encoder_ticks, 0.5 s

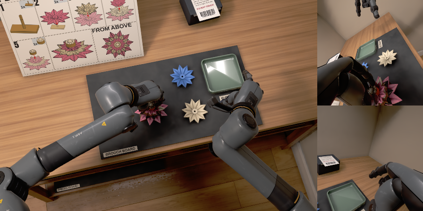R joints 2 49 -21 131 -2 -84 98, 538 -297 177, 43 13 -89, 61 -77 19, 71, tips 17 -13 122, 29 105 124, 6 44 75, -13 40 67. L joints 48 36 -59 103 55 -54 7, 551 -48 85, 1 -3 -100, -47 88 -4, 16, tips 17 -31 123, 25 -64 124, 6 -63 124, -13 -41 58. Torso joints 688. Camera 128 -9 1280, 33 -5 -94, -12 -99 1
2065,2602,1812,3539,2023,1090,3159,71,17,-13,122,29,105,124,6,44,75,-13,40,67,2594,2459,1371,3214,2679,1432,2124,16,17,-31,123,25,-64,124,6,-63,124,-13,-41,58,688

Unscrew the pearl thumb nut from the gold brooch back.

2067,2602,1811,3537,2023,1090,3159,71,17,-13,122,29,105,123,6,43,75,-13,40,67,2498,2262,1365,3188,2128,1064,2852,1,18,-35,122,25,-61,124,6,-62,124,-13,-41,60,688
